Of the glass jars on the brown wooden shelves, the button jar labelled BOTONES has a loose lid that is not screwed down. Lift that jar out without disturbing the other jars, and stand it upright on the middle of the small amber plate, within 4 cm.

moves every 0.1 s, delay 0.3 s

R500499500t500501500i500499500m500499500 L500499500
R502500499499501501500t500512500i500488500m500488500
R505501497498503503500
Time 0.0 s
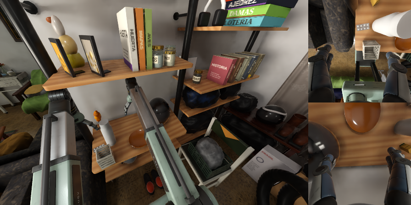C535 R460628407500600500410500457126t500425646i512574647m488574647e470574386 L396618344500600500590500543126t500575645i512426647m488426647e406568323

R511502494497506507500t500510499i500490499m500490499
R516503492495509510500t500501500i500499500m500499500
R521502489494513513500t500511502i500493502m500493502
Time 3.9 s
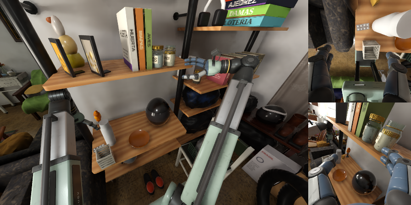C535 R541536381407515533527470591104t500439645i512560647m488560647e586542345 L396618344500600500590500543126t500575645i512426647m488426647e406568323

R502489533490503507500
R501494523493502505500
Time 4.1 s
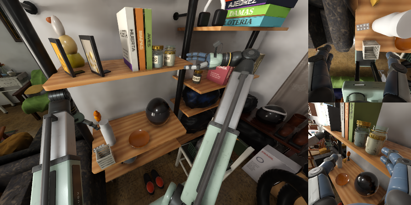C535 R543530389407513533531483594104t500439645i512560647m488560647e589537352 L396618344500600500590500543126t500575645i512426647m488426647e406568323

hold
hold
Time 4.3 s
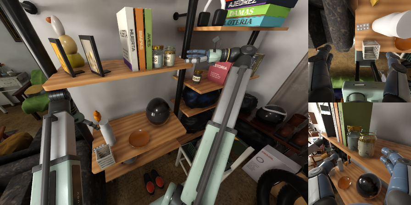C535 R545526398406510534533495594104t500439645i512560647m488560647e591534361 L396618344500600500590500543126t500575645i512426647m488426647e406568323

hold
hold
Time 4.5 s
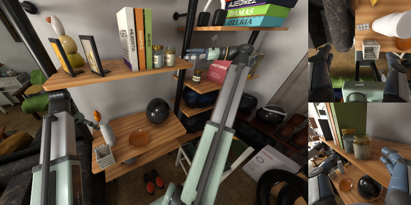C535 R545526401407509534534498594104t500439645i512560647m488560647e591534363 L396618344500600500590500543126t500575645i512426647m488426647e406568323

hold
hold
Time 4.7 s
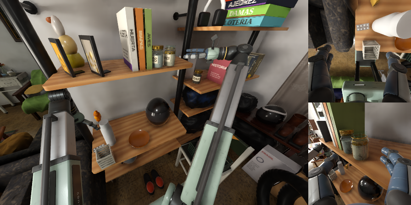C535 R545525402407509535535500594104t500439645i512560647m488560647e591534364 L396618344500600500590500543126t500575645i512426647m488426647e406568323

hold
R498498499
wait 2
R499499500
hold
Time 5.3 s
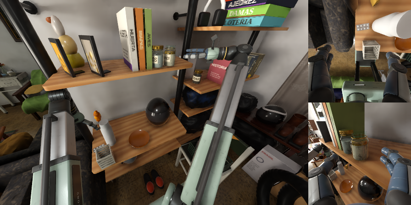C535 R545525402407509535535500594104t500439645i512560647m488560647e591534364 L396618344500600500590500543126t500575645i512426647m488426647e406568323

hold
R493501504500499500500t500507500i500495500m500495500
